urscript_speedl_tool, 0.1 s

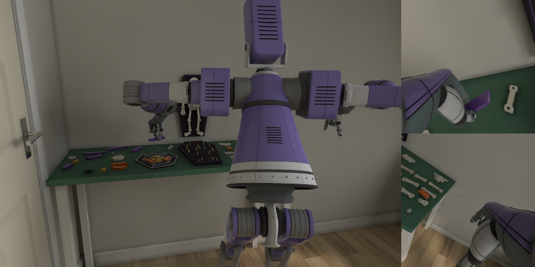R 656 308 1280, 0 100 0, -14 0 99, 72, tips 15 -12 123, 15 106 124, 6 44 74, -10 40 66. L -233 385 1416, 0 100 0, 68 0 -73, 8, tips 15 -30 124, 15 -62 126, 7 -45 63, -10 -42 56. Base. Camera 469, 0 25 97, 100 -1 0

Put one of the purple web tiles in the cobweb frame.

speedl(in_tool([0.000, 0.000, 0.000, 0.00, 0.00, 0.00]), a=5) # right
rq_move(65) # right
set_thumb([0.000, 0.000, 0.000]) # right
set_index([0.000, 0.000, 0.000]) # right
set_middle([0.000, 0.000, 0.000]) # right
set_ring([0.000, 0.000, 0.000]) # right
speedl(in_tool([0.003, 0.123, -0.002, 0.01, 0.03, 1.55]), a=5) # left
rq_move(255) # left
set_thumb([0.000, 0.000, 0.000]) # left
set_index([0.000, 0.000, 0.000]) # left
set_middle([0.000, 0.000, 0.000]) # left
set_ring([0.000, 0.000, 0.000]) # left
set_base([0.000, 0.000, 0.00])
